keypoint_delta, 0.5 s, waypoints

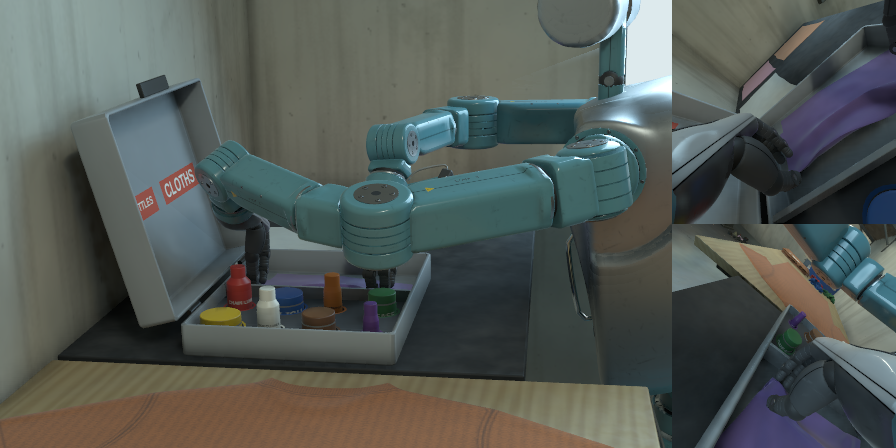R 59 504 1547, 0 100 1, -33 1 -94, 22, tips 15 28 124, 21 66 125, 4 65 125. L -142 503 1586, 0 100 0, -11 0 -99, 22, tips 15 -29 124, 21 -65 125, 4 -66 125. Base. Camera 540, -1 25 97, 100 3 0

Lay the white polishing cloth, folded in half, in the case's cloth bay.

R502413513501500502498500494t500498500i500502500m500502500 L503414510501500495503500503t500500500i500500500m500501500 B500500500
